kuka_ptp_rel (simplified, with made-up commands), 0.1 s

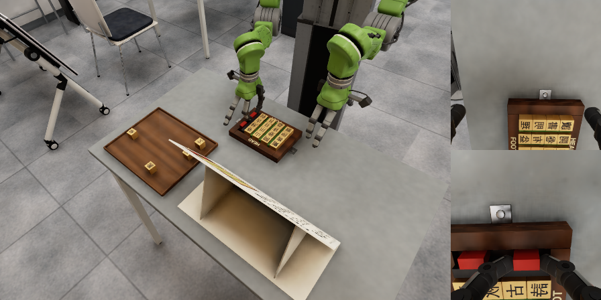R joints -16 -23 45 89 124 143 -31, 398 -109 43, 0 0 -100, -99 17 0, 126, tips 18 -104 128, 18 104 128, -18 19 148, -18 -19 147. L joints -5 -32 79 70 111 158 -73, 428 164 140, 0 0 -100, 99 -16 0, 126, tips 18 99 131, 18 -103 128, -18 -68 147, -18 67 146. Torso joints 772. Base. Camera 1083 268 782, -52 -37 -77, -52 85 -6

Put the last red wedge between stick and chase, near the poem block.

R: PTP_REL {A1 0.02, A2 0.04, A3 -0.09, A4 -0.01, A5 0.09, A6 -0.12, A7 0.07}
